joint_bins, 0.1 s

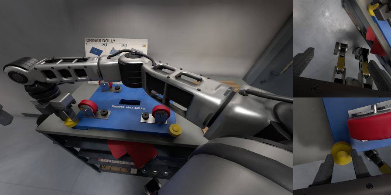R joints 90 -7 -89 56 89 -91 102, 491 82 929, 0 0 -100, -64 -77 0, 35. L joints 119 48 -89 112 117 -103 68, 358 179 1106, 0 0 -100, 0 -100 0, 110. Torso joints 381. Base. Head -34 42. Camera 109 -47 1261, 62 -42 -67, -56 -83 0

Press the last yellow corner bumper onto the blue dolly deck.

130 128 130 128 129 126 128 82 128 128 128 128 128 128 128 255 128 128 128 128 128 128
